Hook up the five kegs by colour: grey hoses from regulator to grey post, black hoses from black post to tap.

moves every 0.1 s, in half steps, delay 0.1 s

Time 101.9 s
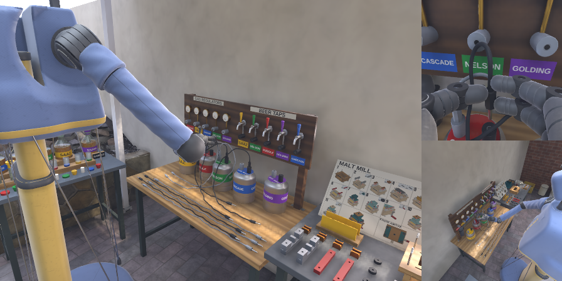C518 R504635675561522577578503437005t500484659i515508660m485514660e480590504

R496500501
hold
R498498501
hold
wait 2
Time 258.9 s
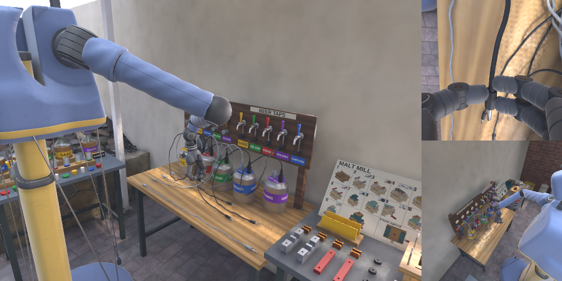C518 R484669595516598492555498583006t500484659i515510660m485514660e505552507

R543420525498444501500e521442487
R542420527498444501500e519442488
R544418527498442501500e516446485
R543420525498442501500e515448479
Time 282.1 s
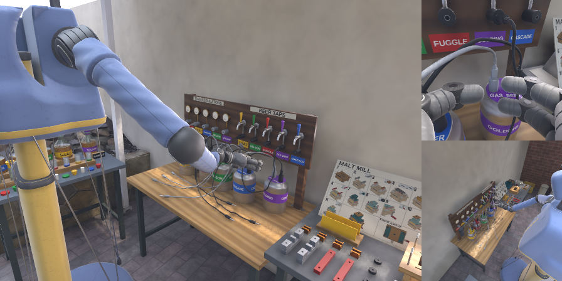C518 R566640582586531539541502409022t500477659i515521660m485520659e480568448

Rt500499500
R499498502t500503499 B500500500
Rt500505498
R496496499t500503499
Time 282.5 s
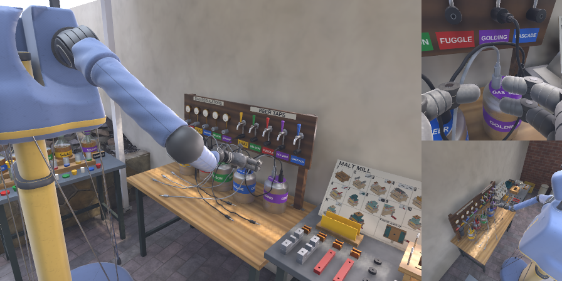C518 R565640583585532542543502410025t500475659i515521660m485521660e479566445

hold
hold
hold
hold
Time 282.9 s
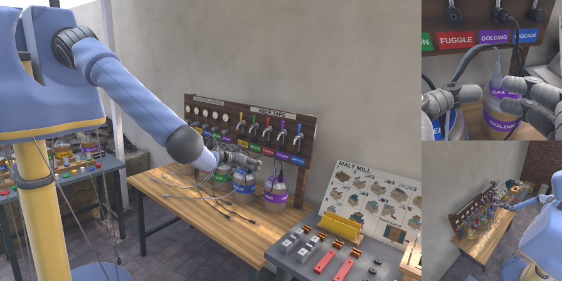C518 R565640583585532542543502410023t500476658i515521660m485521660e479566445

R483494491494482508500
R468492478487462519500
R459490467482450524500
R452492464476442526500
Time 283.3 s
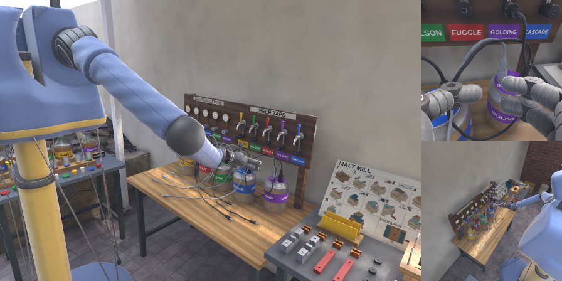C518 R561640580574541553558500419023t500477658i515521660m485521660e480557437

R450492465472438525500
R448494467468438524500
R450494467465438521500e517426487
R453492468465438517500
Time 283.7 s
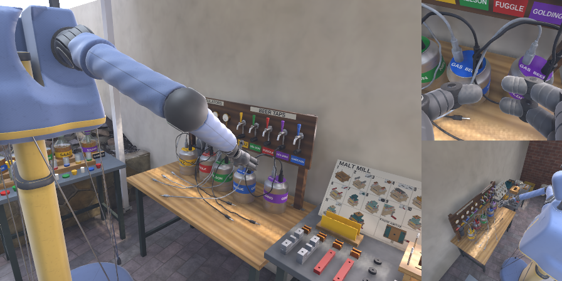C518 R549640573538564567588498452023t500477658i515521660m485521660e482534425

R451492469464440513500
R447492470461440510500
R448492474460438506500
R449496482463440501500
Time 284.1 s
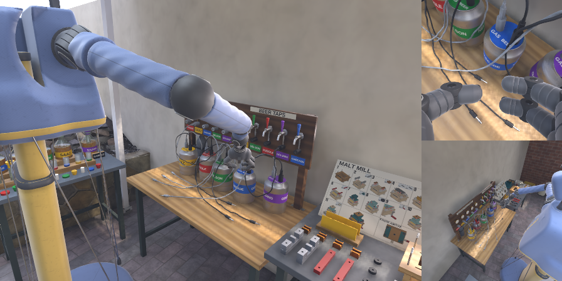C518 R538640566504582556600497496023t500477658i515521660m485521660e486526427

R448500488463438494500
R447504497462438491500e544514577
R445508506462440486500e547514586
R448510514466440483500
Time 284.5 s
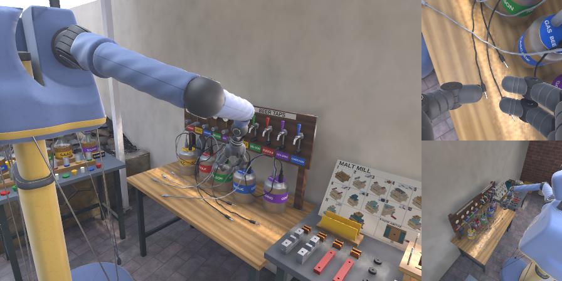C518 R526641563490594531591496541023t500477658i515521660m485521660e494527439

R446514521467440481500
R445518527470440476500
R445520531475438472500e535506588
R443522532479438473500e536484585
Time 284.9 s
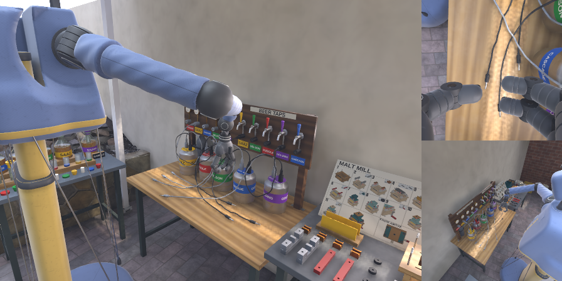C518 R515646567498600507563496578023t500477658i515521660m485521660e501532456

R445522531484436475500e528488573
R444522529489436478500e515506550
R444524527495434483500e504516528
R445524527498432488500e499518511
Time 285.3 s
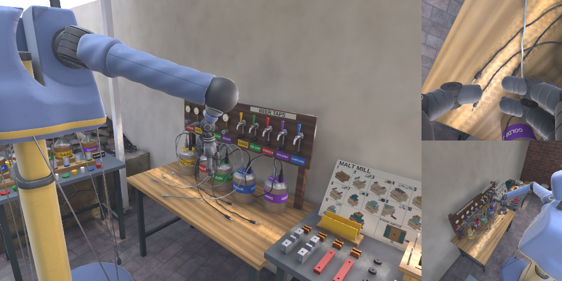C518 R504651574515599501517497598023t500477658i515521660m485521660e507530471

R449522524500432494500e495516497
R449522526499432498500e491522492
R450522528500432500500e490524488
R450522528500432500500
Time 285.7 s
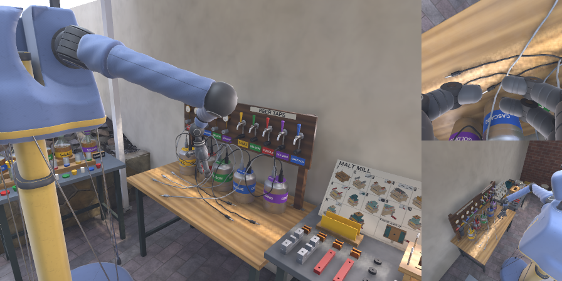C518 R493657579516598509465498594023t500477658i515521660m485521660e507535474

R451522525502432499500
R452520527502432501500
R451520525501432502500
R450522528500432500500e501510516
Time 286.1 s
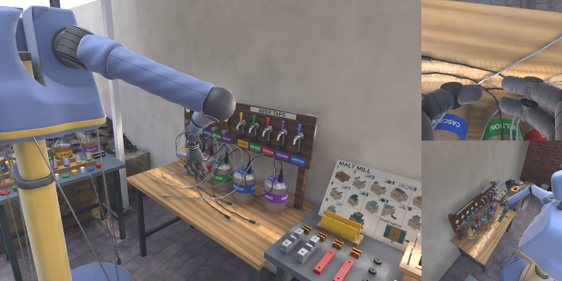C518 R483662586509598516422497563023t500477658i515521660m485521660e506539474

R452522527500432500500e503508522
R450522528500430500500e504508526
R452522527500432500500
R452522527501432502500
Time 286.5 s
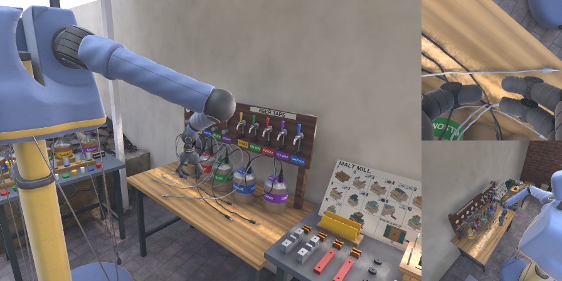C518 R472668591500598518401497515023t500477658i515521660m485521660e506541480

R452522527500430500500
R452522527500432500500
R452522529498432501500e506508561
R450522530498432501500e506506569
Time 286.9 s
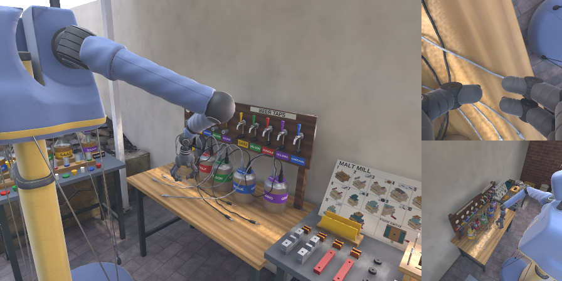C518 R461674598490598515407497463023t500477658i515521660m485521660e507545490

R450522530500432500500e502508570
R448522528500430500500
R450520530500430500500
R450522530499432498500
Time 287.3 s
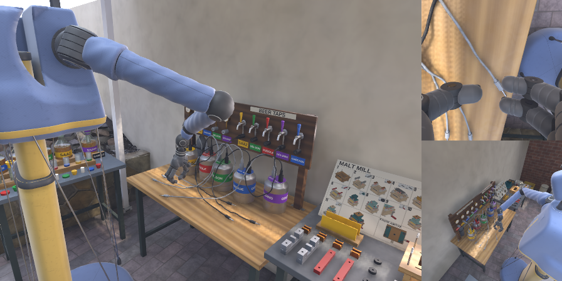C518 R450679604484598508439496421023t500477658i515521660m485521660e508547507

R450534530499432498500
R448550530500432500500
R464566519500452500500e477530576
R480578510499476498500
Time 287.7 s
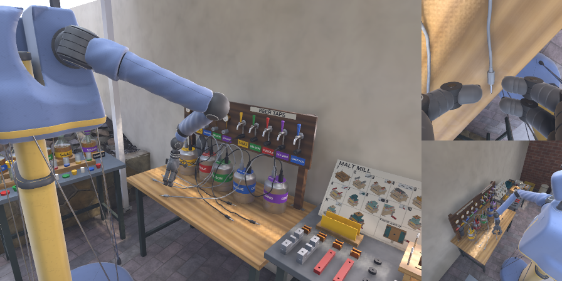C518 R440689610482598499486497401023t500477658i515521660m485521660e505551527

R492556502500492500500
R498520499
hold
R498496499501500498500
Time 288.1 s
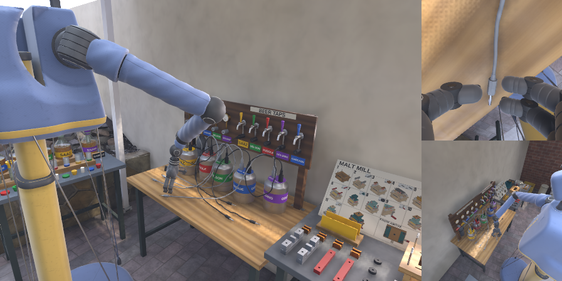C518 R439699610482598498492496400023t500477658i515521660m485521660e501556533

hold
hold
hold
R498498501
hold
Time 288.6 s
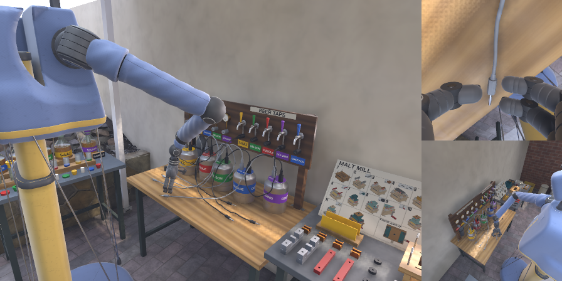C518 R439699610483598498492497400023t500477658i515521660m485521660e501556533

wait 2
R491522498500504500500
R486544496498510501500
R489548497
R494538500
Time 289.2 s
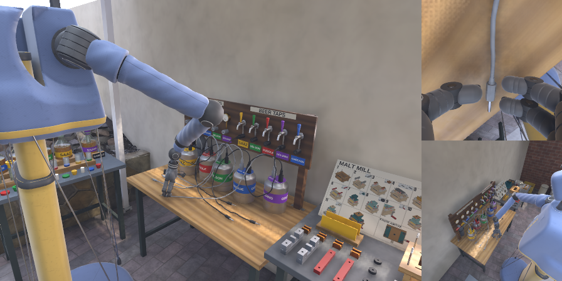C518 R437706610482598498488495401023t500477658i515521660m485521660e499560533

R496522499502502499500
hold
hold
hold
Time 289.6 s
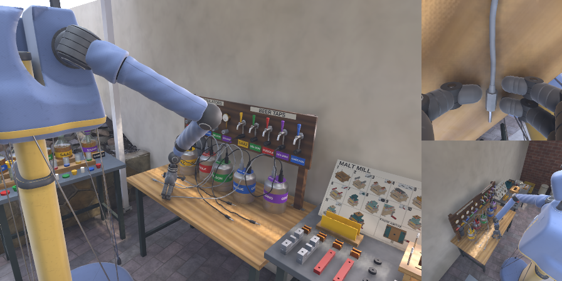C518 R437710610482598499487496401023t500477658i515521660m485521660e497563533

Rt500504500i500496500m500496500
R498498501i500495500
Rt500504500m500495500
Rt500504500i500495500m500495500
Ri500496500m500496500
